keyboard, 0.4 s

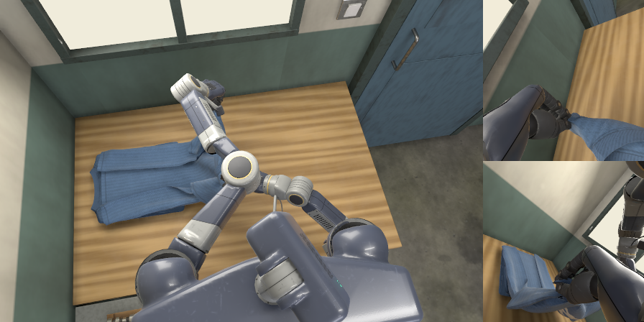R -25 1058 365, -56 81 19, -76 -59 26, 1, tips 14 41 124, 22 53 127, 5 60 123, -12 56 120, -27 53 109. L -78 1046 644, -9 100 -2, -62 -7 -79, 0, tips 15 -44 125, 23 -53 127, 6 -46 125, -13 -47 122, -27 -49 110. Base. Camera 1314, 1 92 39, 100 -2 0

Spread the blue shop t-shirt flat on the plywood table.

R> d1 x1 L> d1 B 0 1 0.0
